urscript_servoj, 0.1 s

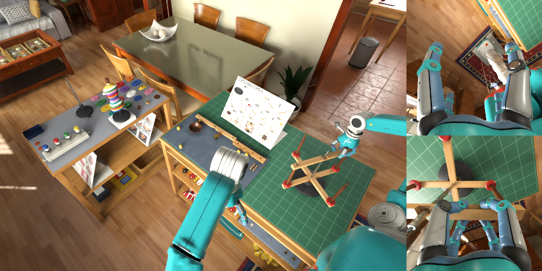R joints 43 120 -82 95 -60 57 -38, 228 -681 241, -1 3 -100, -97 -25 0, 31, tips 0 -22 122, 23 0 122, 0 22 123, -22 0 123. L joints 111 24 -65 74 -71 105 -13, 418 -14 493, 0 0 -100, -1 -100 0, 126, tips 0 73 123, 73 0 123, 0 -73 123, -73 0 123. Torso joints 557. Base. Camera 267 229 1133, 45 -48 -76, -74 -67 -2
servoj([0.7543, 2.0875, -1.4398, 1.6497, -1.0472, 0.9926, -0.6551]) # right
rq_move(193) # right
set_thumb([0.000, -0.022, 0.122]) # right
set_index([0.023, 0.000, 0.122]) # right
set_middle([0.000, 0.022, 0.123]) # right
set_ring([-0.022, 0.000, 0.123]) # right
servoj([1.9346, 0.4234, -1.1272, 1.2839, -1.2464, 1.8256, -0.2324]) # left
rq_move(0) # left
set_thumb([0.000, 0.073, 0.123]) # left
set_index([0.073, 0.000, 0.123]) # left
set_middle([0.000, -0.073, 0.123]) # left
set_ring([-0.073, 0.000, 0.123]) # left
set_torso([0.557])
set_base([0.000, 0.000, 0.0000])

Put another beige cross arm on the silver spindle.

servoj([0.7511, 2.0825, -1.4427, 1.6507, -1.0464, 0.9842, -0.6539]) # right
rq_move(223) # right
set_thumb([0.000, 0.000, 0.111]) # right
set_index([-0.006, -0.002, 0.104]) # right
set_middle([-0.002, -0.008, 0.106]) # right
set_ring([0.008, -0.002, 0.105]) # right
set_base([0.000, 0.000, -0.0003])
